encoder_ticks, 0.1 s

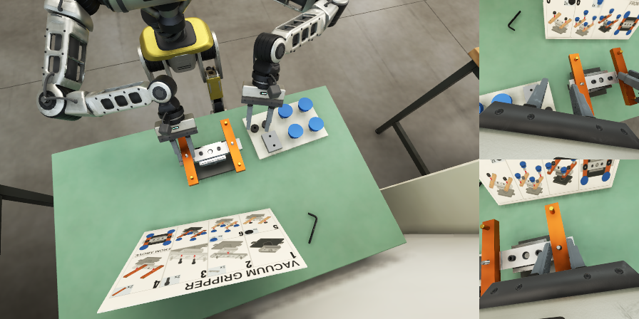R joints 63 29 -74 114 -147 93 76, 488 -72 113, 60 -1 -80, -1 -100 0, 29. L joints 78 54 -73 119 -116 73 43, 490 157 186, 52 -23 -82, -39 -92 0, 43. Torso joints 414. Base. Camera 758 -6 762, -30 13 -94, 30 95 4
2770,2373,1202,3341,373,3107,2909,29,2931,2660,1213,3401,729,2877,2533,43,414,0,0,2048

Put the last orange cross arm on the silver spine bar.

2771,2373,1202,3341,373,3108,2909,43,2930,2660,1223,3405,754,2913,2609,43,414,0,0,2048
